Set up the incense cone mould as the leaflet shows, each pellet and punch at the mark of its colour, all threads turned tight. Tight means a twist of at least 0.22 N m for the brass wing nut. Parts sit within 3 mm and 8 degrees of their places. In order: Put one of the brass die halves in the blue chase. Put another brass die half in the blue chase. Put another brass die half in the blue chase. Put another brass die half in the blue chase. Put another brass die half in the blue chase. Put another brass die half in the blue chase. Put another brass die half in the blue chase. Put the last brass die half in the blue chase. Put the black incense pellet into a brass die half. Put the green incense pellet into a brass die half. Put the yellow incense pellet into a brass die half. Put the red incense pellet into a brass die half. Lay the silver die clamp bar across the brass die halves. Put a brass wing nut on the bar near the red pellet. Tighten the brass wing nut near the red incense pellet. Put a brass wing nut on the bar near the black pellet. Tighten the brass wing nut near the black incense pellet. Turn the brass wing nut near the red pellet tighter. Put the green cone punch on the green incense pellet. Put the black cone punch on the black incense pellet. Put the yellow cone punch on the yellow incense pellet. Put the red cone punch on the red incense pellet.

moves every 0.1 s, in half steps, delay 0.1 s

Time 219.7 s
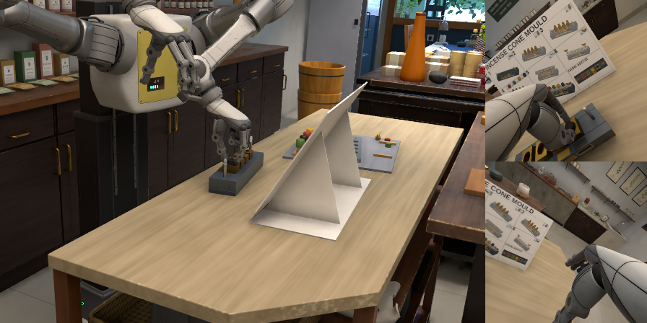C517 R467544520500600500581500442104t509490633i525612635m506613635r489613631e363510552 L498601582501600499404502529006t516467634i517435635m507452569r489455562e520507652

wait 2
Lt500497499i500503499
Lt500499500i500501500
Lt500501500i500499500
hold
Lt500501500i500498500
Lt500501500
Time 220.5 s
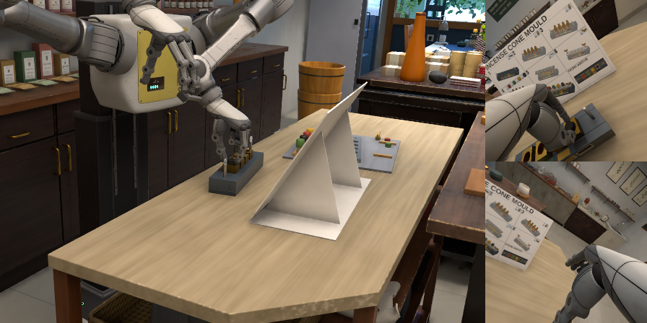C517 R467544521500600500581500442104t509490633i525612635m506613635r489613631e363510552 L498601582501600499404502529009t515468634i517434635m507452569r489455562e520507652

Lt499505500i499494500m500500501
Li499493500m500502504r500501504
Lt500503500m500503505r500501506
Lm500500508r500501506
L503488505m500499506r500501505
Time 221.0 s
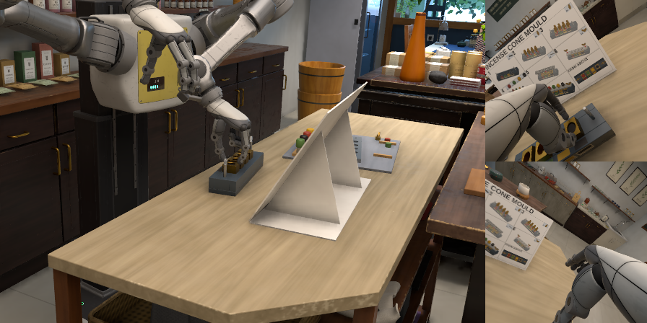C517 R467544521500600500581500442104t509490633i525612635m506613635r489613631e363510552 L498601582501600499404501529016t515473634i516427635m507454574r489456567e520507652

L509468511
L530458528m500500502
L560464552
L586478570m499500501e565474567
L600490580e570480578
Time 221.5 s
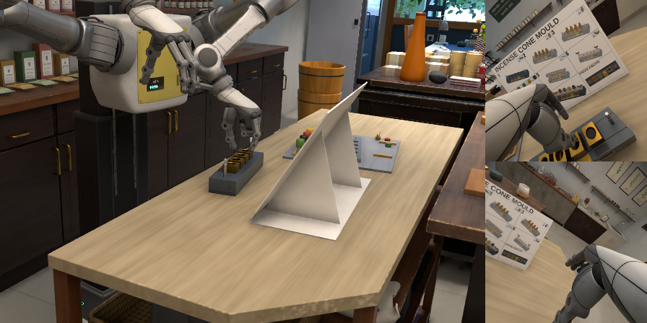C517 R466544520500600500581500442104t509490633i525612635m506613635r489613631e363510552 L507594589502600499404502529017t515473634i516426635m507454579r489457571e526501659

L602496584e572488585
L603498585e569494591
L603498585e565496596
L603500585e558498600
L602498584
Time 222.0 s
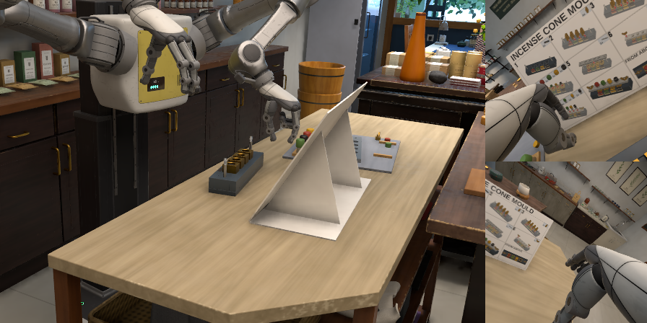C517 R467544521500600500581500442104t509490633i525612635m506613635r489613631e362510552 L534594610501600499404501529017t515473634i516426635m506453579r489457571e544497683

L603498585
L603498585e539508608
L602500584e529506607
L603498585e522506607
L603498585501500502500
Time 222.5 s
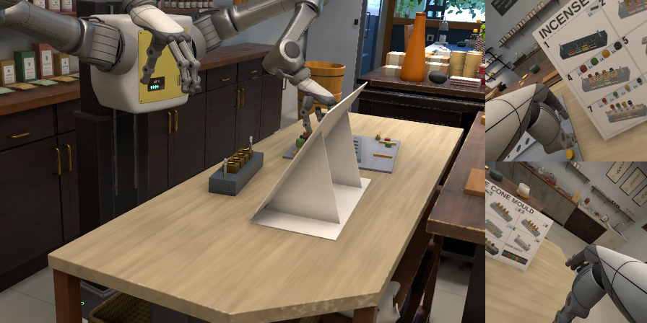C517 R467544521500600500581500442104t509490633i525612635m506613635r489613631e362510552 L561594631501600499404501529017t515473634i516426635m506453579r489457571e556498712

L603498585
L603500585e504516595
L603498585e498512585
L602498584
L602498584e499532582
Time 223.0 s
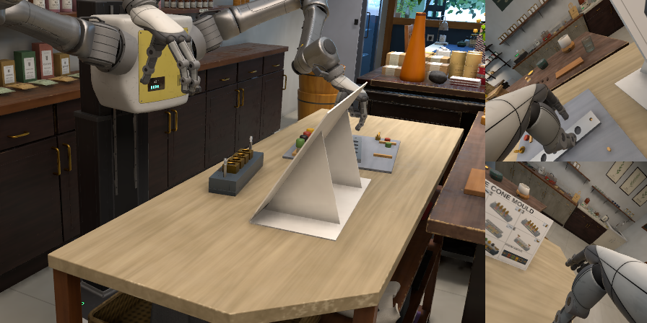C517 R467544521500600500581500442104t509490633i525612635m506613635r489613631e362510552 L588594653500600500404500530017t515473634i516426635m506453579r489457571e558501739

L603498585
L603500585
L603500585
L593514578
L579538566e505524508
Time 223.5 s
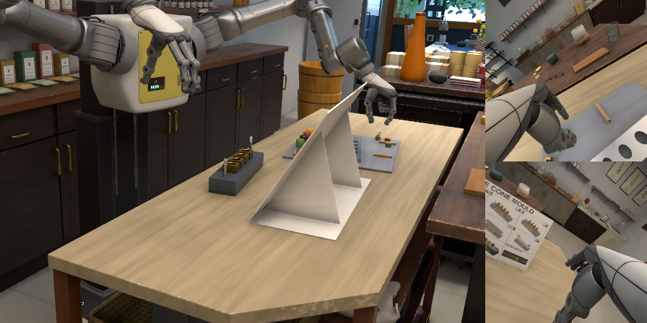C517 R467544521500600500581500442104t509490633i525612635m506613635r489613631e362510552 L615594675500600500404500530017t515473634i516426635m506453579r489457571e556507757

L553554544
L525556520
L506542506
L498520501
L496502501500500500500
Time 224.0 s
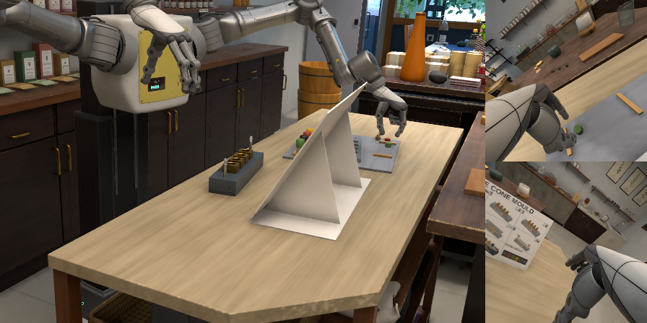C517 R467544521500600500581500442104t509490633i525612635m506613635r489613631e362510552 L625606682500600500404500530017t515473634i516426635m506453579r489457571e558514758

hold
hold
hold
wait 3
L497498502
hold
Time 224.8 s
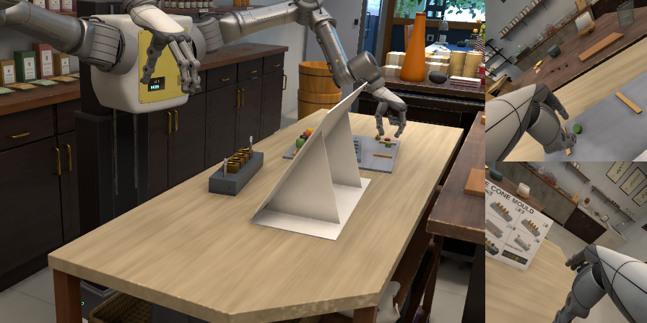C517 R467544521500600500581500442104t509490633i525612635m506613635r489613631e362510552 L624606682500600500404500530017t515473634i516426635m506453579r489457571e558514758

hold
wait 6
L499508498
L498516494
L498524494
L501526497
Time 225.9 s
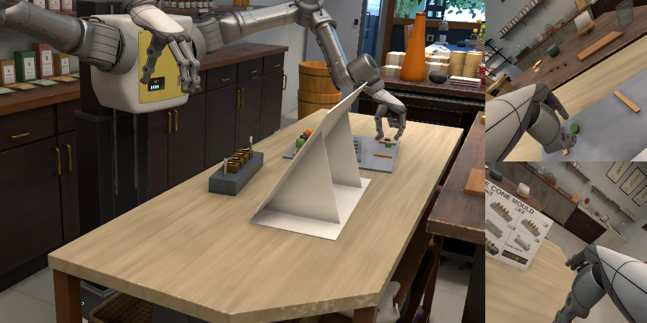C517 R467544521500600500581500442104t509490633i525612635m506613635r489613631e362510552 L624609681500600500404500530017t515473634i516426635m506453579r489457571e559515757

L500526500
L500518500
L498510501
hold
hold
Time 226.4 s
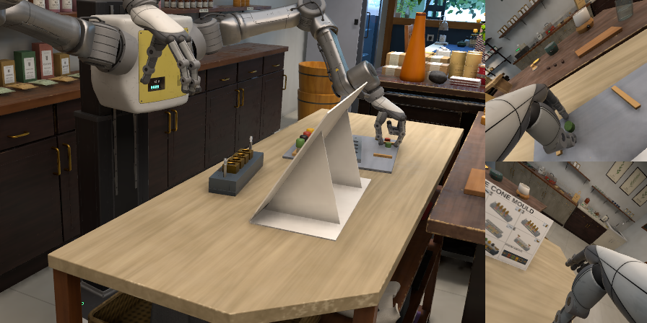C517 R467544521500600500581500442104t509490633i525612635m506613635r489613631e362510552 L624614681500600500404500529017t515473634i516426635m506453579r489457571e560519756

hold
Lt501496500i500503500
Lt501495500i500505500
Lt501495500
Lt501496500i500505500
Lt500496500i500504500
Lt500497499i500504499
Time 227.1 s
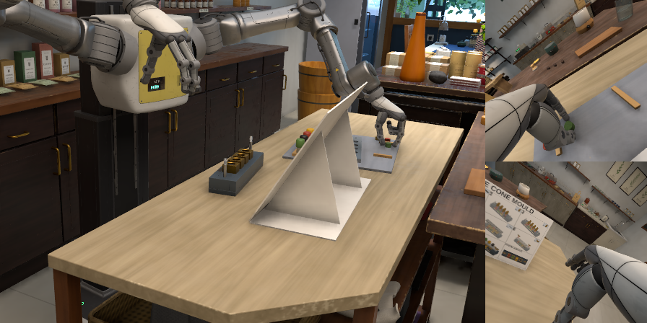C517 R467544521500600500581500442104t509490633i525612635m506613635r489613631e362510552 L624614681500600500404500530009t516467634i516431635m506453579r489457571e560519756

Lt500493498i501508498m500500497r500500497
Lt500494498i501507498
L498484501t500494498m501500496r500500497
L498462501t500494498m500500497r500500497
L488432496t500494499m500500497r500500497e489462502
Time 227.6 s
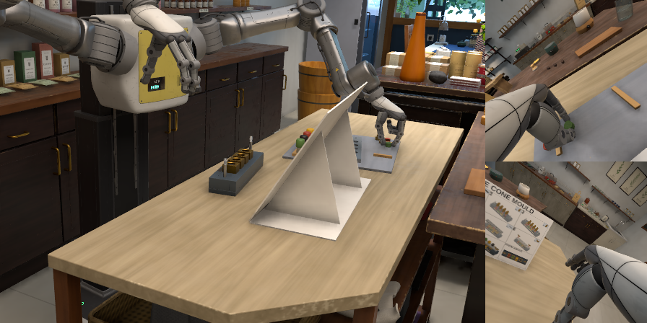C517 R467544521500600500581500442104t509490633i525612635m506613635r489613631e362510552 L624613681500600500404500529005t516465634i517434635m507453576r489457568e560518756

L472410487t500494499m500500497r500500497e483446504
L448408467e483448499
L420428450t500494498m500500497r500499498e490460488
L399456437e498474475
L389480429e505480461
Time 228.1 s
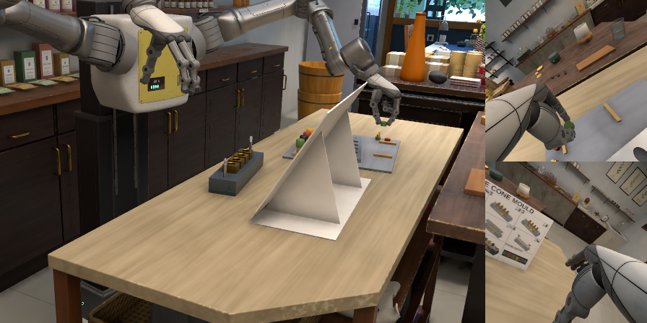C517 R466544521500600500581500442104t509490633i525612635m506613635r489613631e362510552 L614594675500600499404500529005t516465634i517434635m507453572r489456564e556507758

L385496427t500494499m500499499r500499499e511486443
L385500427e511486433
L385500427e512488423
L384498425e511488414
L384500428e507486405
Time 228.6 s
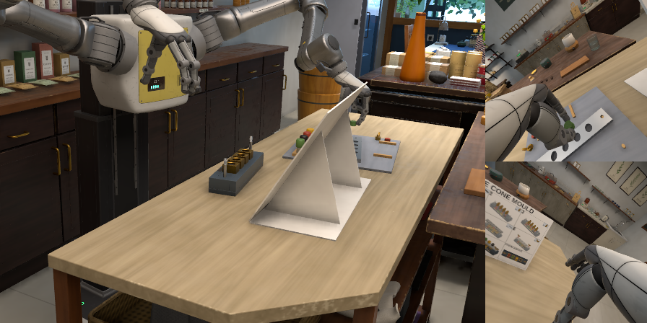C517 R467544521500600500581500442104t509490633i525612635m506613635r489613631e362510552 L586592656500600500404500529006t516465634i517434635m507452570r489455562e558503745

L385500429e501486399
L387500428e496488391
L387498428e488486386
L387498428e482492381
L388500430e472490380
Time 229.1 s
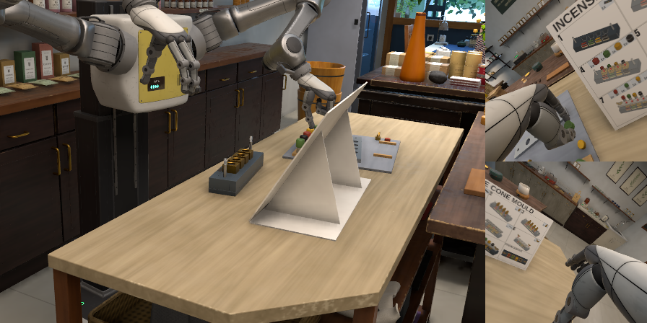C517 R467544521500600500581500442104t509490633i525612635m506613635r489613631e362510552 L556592636500600500404500529006t516465634i517434635m507452570r489455562e557499719

L388498430
L388498430
L387498428e446498380
L387498428e436498384
L390502433e432504392
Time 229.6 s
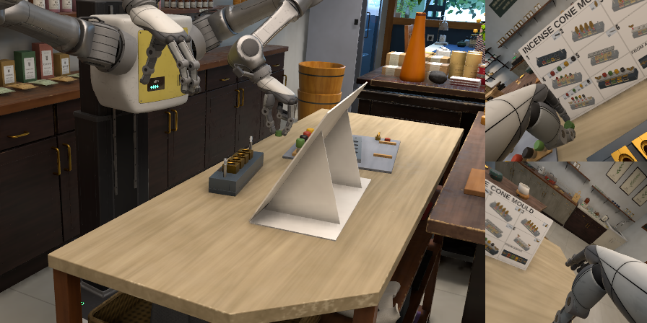C517 R467544521500600500581500442104t509490633i525612635m506613635r489613631e362510552 L527592617500600500404500529006t516465634i517434635m507452570r489455562e547497688

L399508437
L423518452
L455532475
L483532492
L496518501
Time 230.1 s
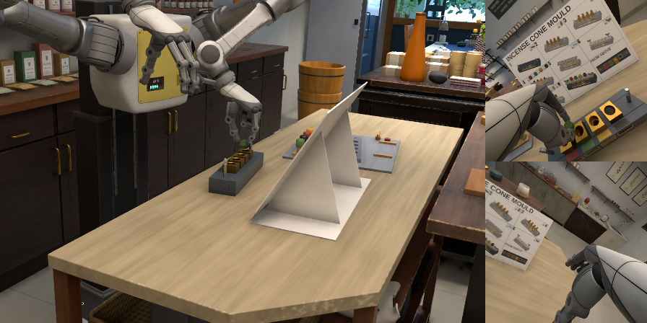C517 R466544520500600500581500442104t509490633i525612635m506613635r489613631e363510552 L504596602500600501404500529006t516465634i517434635m507452570r489455562e533500666

hold
hold
hold
hold
hold
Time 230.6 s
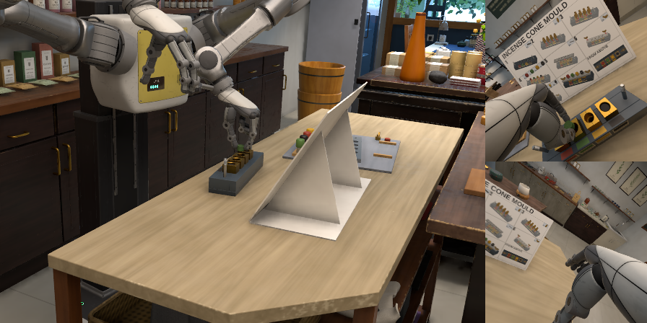C517 R466544521500600500581500442104t509490633i525612635m506613635r489613631e362510552 L504598602500600500404500529006t516465634i517434635m507452570r489455562e533502664

hold
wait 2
L499500503
L501504502502500499500
L503508501502500496500
L501510502
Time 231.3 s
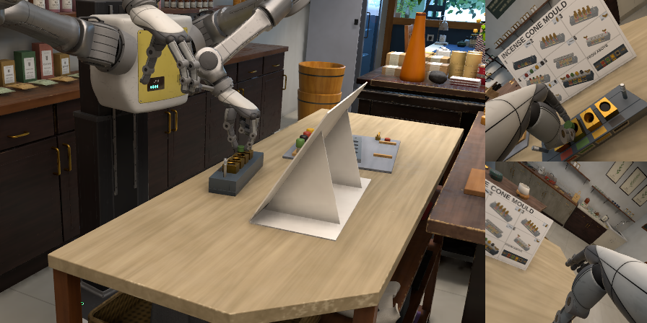C517 R467544521500600500581500442104t509490633i525612635m506613635r489613631e363510552 L504599602500600501404500530006t516465634i517434635m507452570r489455562e533503664

L499510503
L499508503
L499510503
L499508503
L499498503
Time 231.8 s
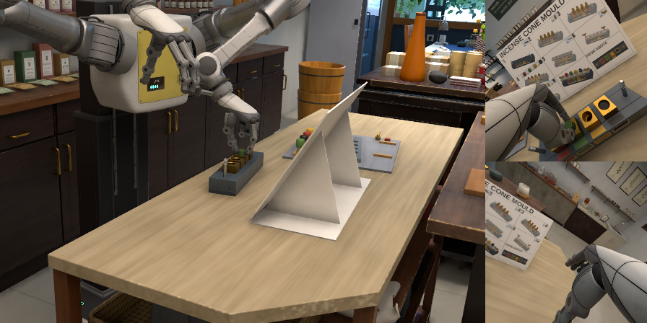C517 R466544521500600500581500442104t509490633i525612635m506613635r489613631e363510552 L504601602502600501404501529006t516465634i517434635m507452570r489455562e532505663

hold
hold
hold
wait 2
Lt500495499
Lt500498499i500502499
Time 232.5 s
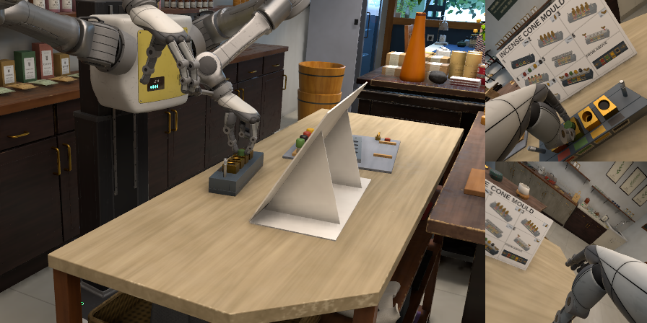C517 R467544521500600500581500442104t509490633i525612635m506613635r489613631e363510552 L504601601501600501404501530006t516465634i517434635m507452570r489455562e533505663

Lt500501500i500499500
hold
Li500499500
Lt500501500i500499500
Lt500502500i500498500
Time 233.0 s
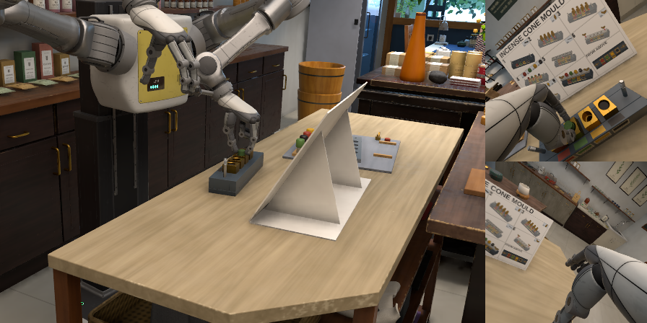C517 R467544521500600500581500442104t509490633i525612635m506613635r489613631e363510552 L504601601501600501404501530008t516467634i517432635m507452570r489455562e532505663

Lt499506500i500495500m500500502r500501502
Lt499505500m500502504r500501505
Lm500502505r500501506
Lm500502505r500501506
L508486509i499499500
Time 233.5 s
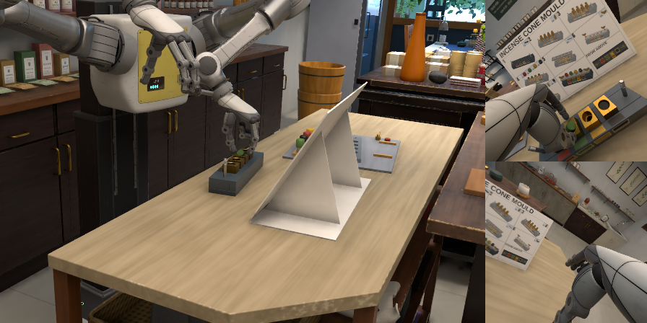C517 R467544521500600500581500442104t509490633i525612635m506613635r489613631e363510552 L504601601501600501404501530015t515472634i517427635m507454575r489456568e532505663

L519470519500504500500m500500502
L547470539500520500500m500499502r500500501
L574480559498540501500
L589492571499552503500m500499502e592498634
L587498572499558503500e583504646
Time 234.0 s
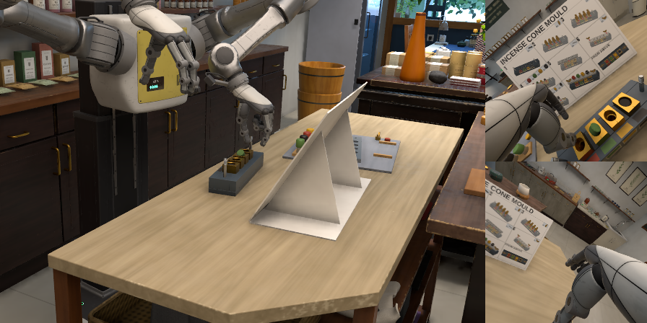C517 R466544520500600500581500442104t509490633i525612635m506613635r489613631e363510552 L515596610501600501412501547016t515473634i516426635m507454578r489457571e542501676

L580498567500560500500m499499502
L576498565500562500500
L576498562499562503500
L580500565499560503500e524508647
L584500567498560501500e505496633
